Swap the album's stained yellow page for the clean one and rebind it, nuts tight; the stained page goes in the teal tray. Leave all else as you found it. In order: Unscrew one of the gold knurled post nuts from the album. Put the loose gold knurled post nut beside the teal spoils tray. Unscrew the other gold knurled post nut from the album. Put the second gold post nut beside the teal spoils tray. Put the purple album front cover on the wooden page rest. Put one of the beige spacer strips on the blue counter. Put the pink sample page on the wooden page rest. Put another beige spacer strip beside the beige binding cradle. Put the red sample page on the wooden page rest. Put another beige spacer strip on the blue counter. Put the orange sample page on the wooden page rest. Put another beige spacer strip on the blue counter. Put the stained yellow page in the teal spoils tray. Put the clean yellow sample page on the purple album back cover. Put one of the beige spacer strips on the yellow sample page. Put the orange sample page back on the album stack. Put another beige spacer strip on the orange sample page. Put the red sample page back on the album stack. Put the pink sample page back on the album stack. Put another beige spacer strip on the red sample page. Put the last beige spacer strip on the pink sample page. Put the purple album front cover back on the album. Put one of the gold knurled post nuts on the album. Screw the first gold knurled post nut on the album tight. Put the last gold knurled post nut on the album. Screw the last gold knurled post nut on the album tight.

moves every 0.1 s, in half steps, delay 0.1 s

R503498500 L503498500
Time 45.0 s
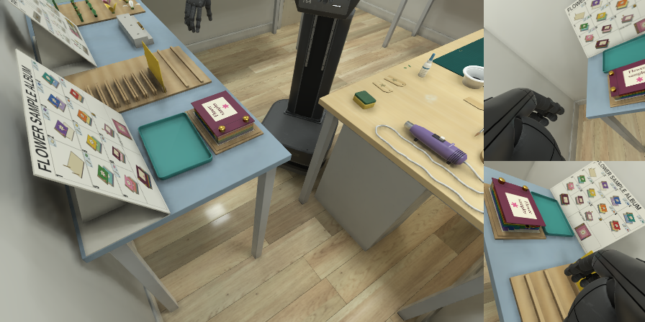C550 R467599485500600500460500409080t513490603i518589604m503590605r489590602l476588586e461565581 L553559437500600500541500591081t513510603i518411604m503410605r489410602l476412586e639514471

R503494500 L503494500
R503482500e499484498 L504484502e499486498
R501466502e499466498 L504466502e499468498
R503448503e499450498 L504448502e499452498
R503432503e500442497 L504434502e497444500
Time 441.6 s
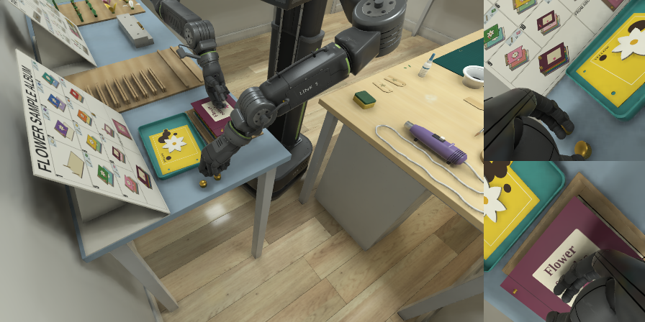C550 R486621406549522416489598519018t513524604i520555605m506555605r492534556l482533550e432582503 L485632353500600500592500538026t513480604i520442605m505442606r492466556l482467550e569558388

hold
hold
Rm500507501
hold
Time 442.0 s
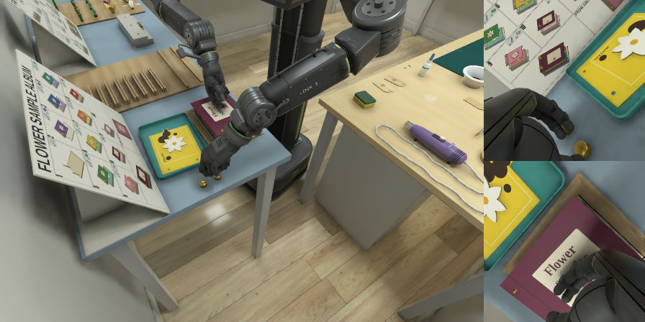C550 R486621406549522416489598519018t513524604i520555605m506555605r492534556l482533550e432582503 L485632353500600500592500538026t513480604i520442605m505442606r492466556l482467550e569558388

hold
hold
Rm500508501
hold
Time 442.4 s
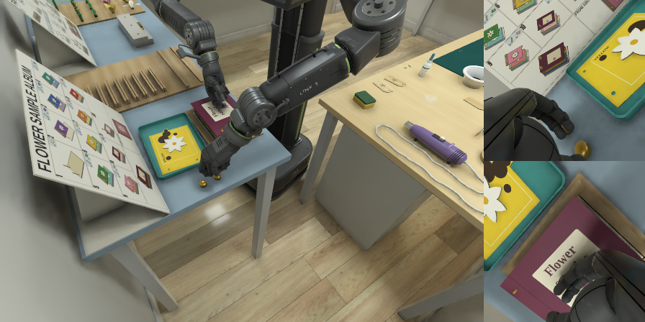C550 R486621406549522416489598519018t513524604i520555605m505554605r492534556l482533550e432582503 L485632353500600500592500538026t513480604i520442605m505442606r492466556l482467550e569558388

hold
hold
hold
hold
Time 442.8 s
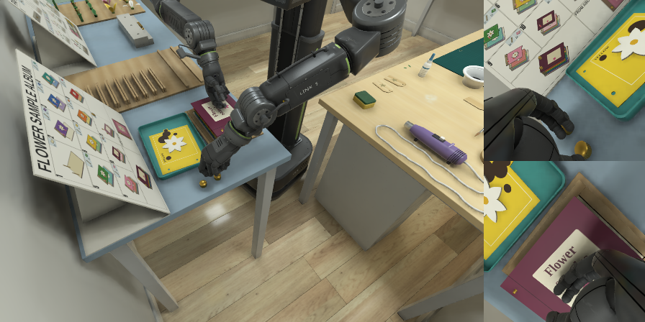C550 R486621406549522416489598519018t513524604i520555605m505554605r492534556l482533550e432582503 L485632353500600500592500538026t513480604i520442605m505442606r492466556l482467550e569558388

hold
hold
hold
hold
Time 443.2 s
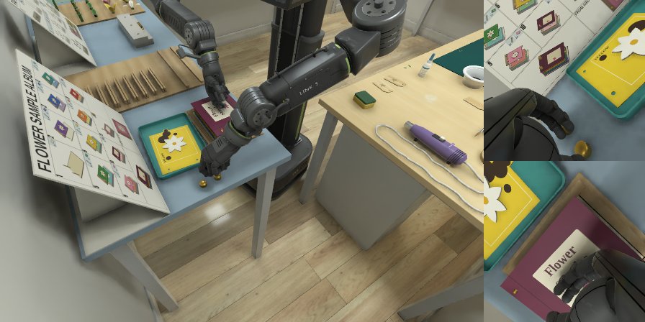C550 R486621406549522416489598519018t513524604i520555605m505554605r492534556l482533550e432582503 L485632353500600500592500538026t513480604i520442605m505442606r492466556l482467550e569558388

hold
L500512503
L498526501
L498534501e486512502
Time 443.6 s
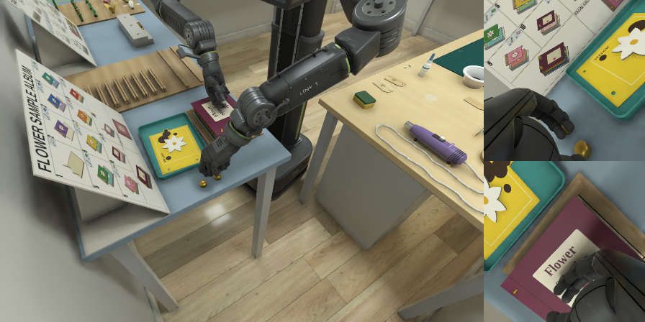C550 R486621406549522416489598519018t513524604i520555605m505554605r492534556l482533550e432582503 L485633353500600500592500538026t513480604i520442605m505442606r492466556l482467550e569558388

L498532501t500497500i500503500m500504500e486510502
Rm500508500 L500524503t500495500i500505500m500506500
L500514503i500505500m500506500
L500508503t500496500i500505500m500506500
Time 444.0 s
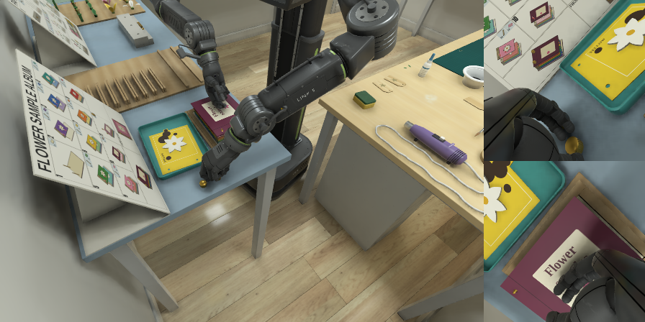C550 R486621406549522416489598519017t513524604i520555605m505554605r492534556l482533550e432583503 L485638353500600500592500538019t513477604i520445605m505446606r492466556l482467550e567561388

Lt500496500i500505500m500506500
Rm500509502 Lt499500500i500505500m500501499
L501500502500502500500t500501500i500505500
Lt500497500i500501500m500503499
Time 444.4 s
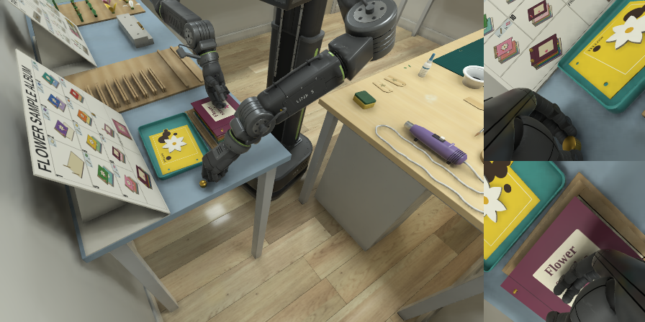C550 R486620406549522416489598519017t513524604i520555605m505554605r492534556l482533550e432583503 L485639353500600500592500538013t513476605i520450606m505449606r492466556l482467550e567561388

L501496502500500500500t501491498i499502499m500506499r500500499
L504476507500496500500t501486496i499504498m499507498r500500497l500500498
L505452515500494500500t501486496i499505498m499507497l501500498
L512432532500486500500i499506498m499508497
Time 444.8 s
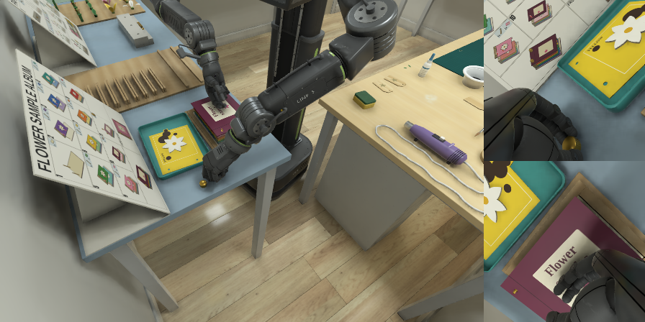C550 R486621406549522416489598519018t513524604i520555605m505555605r492534556l482533550e432583503 L485638353500600500593500538011t513474605i520451605m505450606r492466555l482467549e567560388

Rm501508501 L520424551500480500500t501487496r500500498l501500498
L532430575500470500500t501486496i499507498r500500498
L539440593500462500500r500500498l500500498
L545458606500454500500t500486495m500508496r500500498l500500498
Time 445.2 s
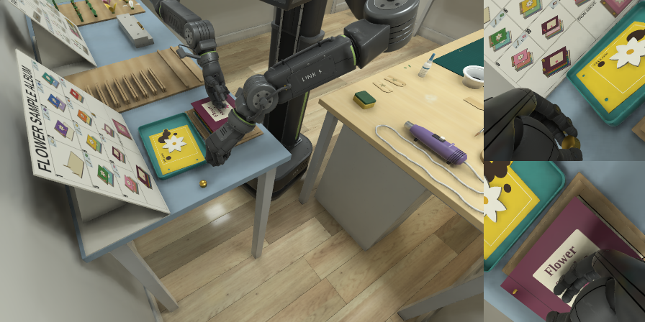C550 R486621406549522416489598519018t513524604i520555605m505555605r492534556l482533550e432583503 L488627359500600500588500547010t514473605i520451605m504451606r492466552l483467547e576555389

L546472613500450500500
L549482616500448500500r500500498l500500498
L549490619500448500500e518506506
L549492619500448500500
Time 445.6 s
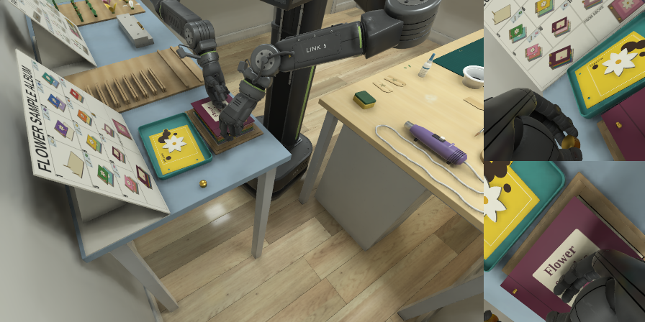C550 R486620406549522416489598519018t513524604i520555605m506555605r492534556l482533550e432583503 L497622379500600500571500571009t514473604i521452605m504451606r492466549l482467544e586555391

L548494614500450500500r500499499l500499499
Rm500507501 L534496584500464500500
L520498548
hold
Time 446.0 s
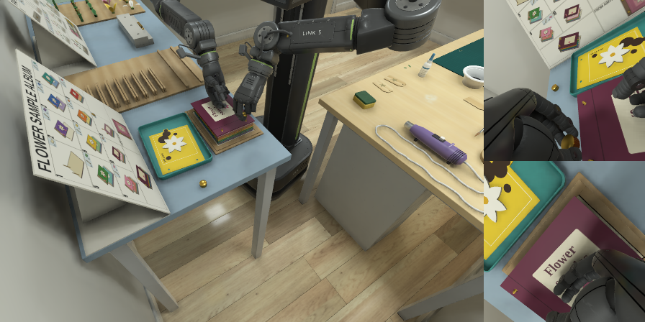C550 R486620406549522416489598518018t513524604i520555605m505555605r492534556l482533550e432583503 L503621395499600499551501586009t513473604i521452605m504451606r492466548l482466543e585557391

Li498507497r499499499l500499500
hold
Rm500507500
hold
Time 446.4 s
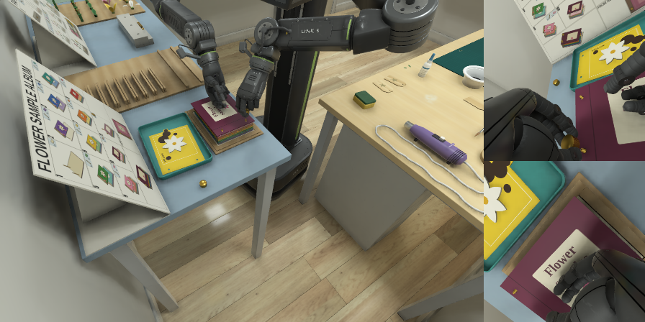C550 R486621406549522416489598519018t513524604i520555605m505554605r492534556l482533550e432583503 L504621396500600499550501587008t513473604i521452605m504451606r491465547l482465543e585557391

hold
L498502501
Rm500509501
Rm500509502 Lt499487496r500499499
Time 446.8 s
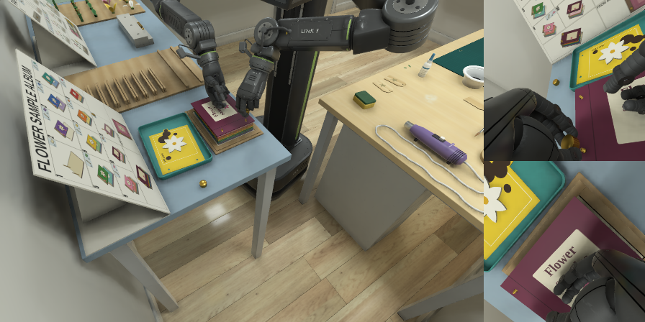C550 R486621406549522416489598519017t513524604i520555605m505554604r492534556l482533550e432583503 L504621396500600500550500587008t513473604i520452605m504451606r491465547l482465543e584557391

L500500503
hold
hold
hold
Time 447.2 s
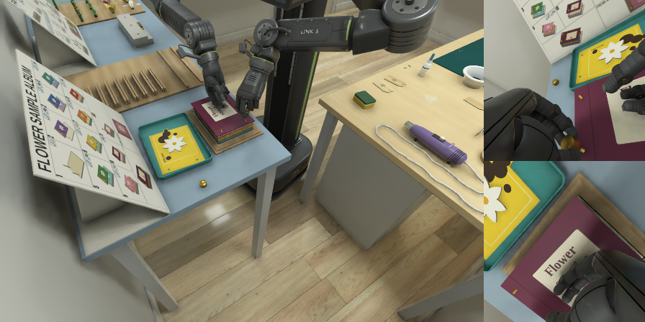C550 R486621406549522416489598519018t513524604i520555605m505555606r492534556l482533550e432583503 L504621396500600500550500587009t512473604i520452605m504451606r491464547l482465543e584557391

hold
hold
Rm501508501
hold
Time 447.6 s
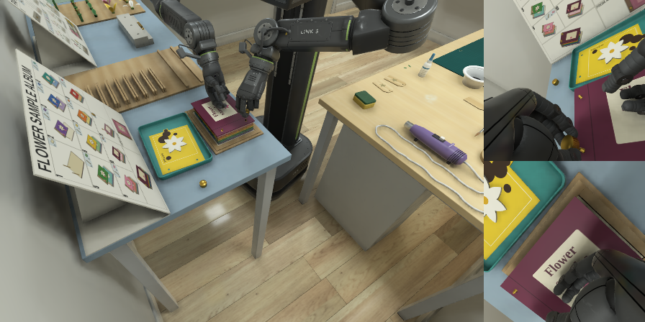C550 R486621406549522416489598519018t513524604i520555605m505555606r492534556l482533550e432583503 L504621396500600500550500587009t512473604i520452605m504451606r491464547l482465543e584557391

hold
hold
Rm500507500
hold
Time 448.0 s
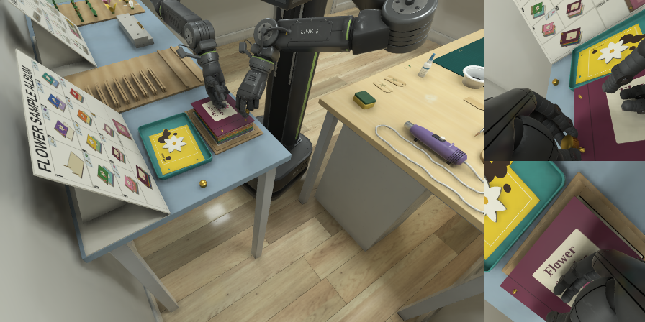C550 R486621406549522416489598519018t513524604i520555605m506555606r492534556l482533550e432583503 L504621396500600500550500587009t512473604i520452605m504451606r491464547l482465543e584557391

hold
hold
hold
hold
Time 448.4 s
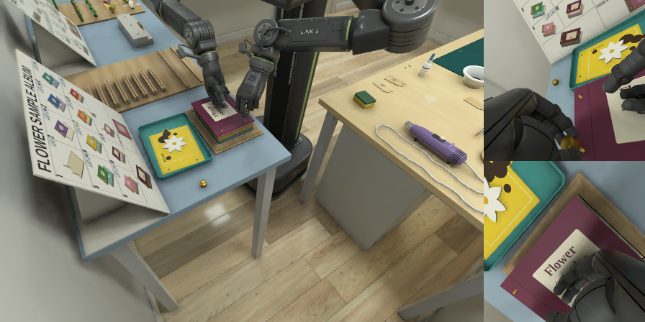C550 R486621406549522416489598519017t513524604i520555605m505554605r492534556l482533550e432582503 L504621396500600500550500587009t512473604i520452605m504451606r491464547l482465543e584557391

Rm500509501
Lt502487496
Rm500509502
hold
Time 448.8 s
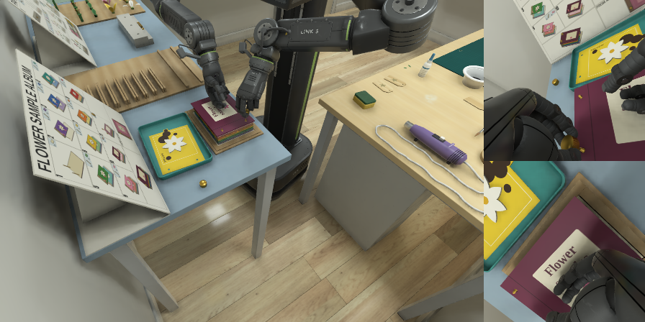C550 R486620406549522416489598519017t513524604i520555605m505554605r492534556l482533550e432582503 L504621396500600500550500587009t512473604i520452605m504451606r491464547l482465543e584557391

hold
Rm501508501
hold
hold
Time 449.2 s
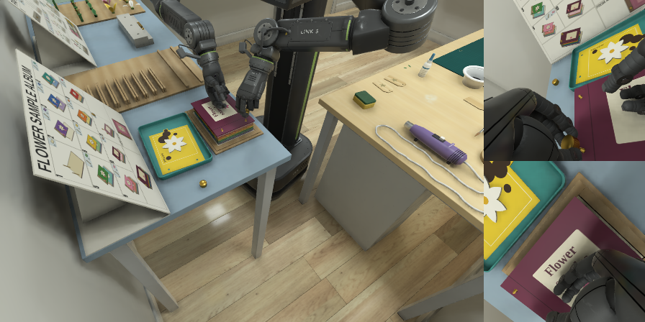C550 R486620406549522416489598519018t513524604i520555605m505555606r492534556l482533550e432583503 L504621396500600500550500587009t513473604i520452605m504452605r491464547l482465543e584557391

hold
hold
Rm500507500
hold
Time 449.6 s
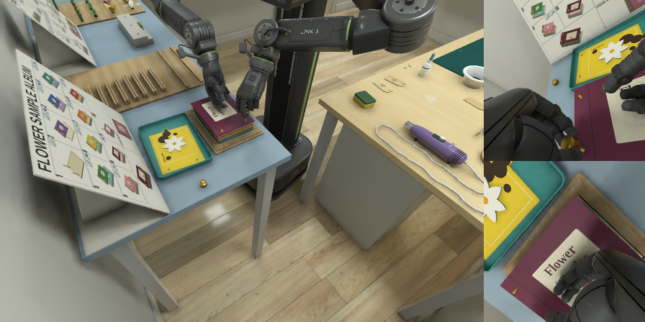C550 R486620406549522416489598519018t513524604i520555605m506555606r492534556l482533550e432583503 L504621396500600500550500587009t513473604i520452605m504452605r491464547l482465543e584557391

hold
hold
Lt500486496i498507497m501507497
hold
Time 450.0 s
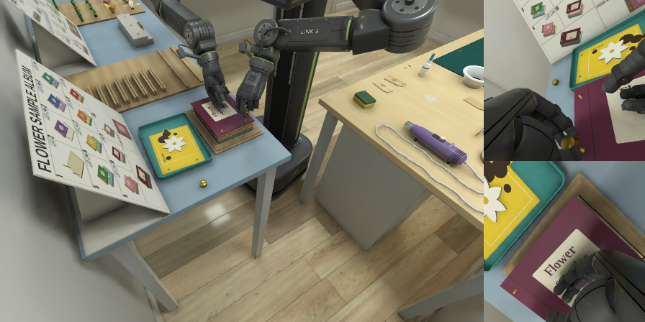C550 R486621406549522416489598519017t513524604i520555605m505554605r492534556l482533550e432583503 L504621396500600500550500587009t513473604i520452605m504452605r491464547l482465543e584557391

hold
hold
hold
Rm500509502
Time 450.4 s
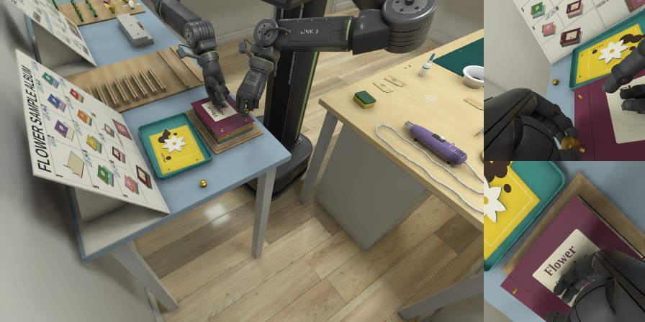C550 R486620406549522416489598519017t513524604i520555605m505554605r492534556l482533550e432582503 L504621396500600500550500587009t512474605i520453605m506451606r491464547l482465543e584557391

hold
hold
hold
hold
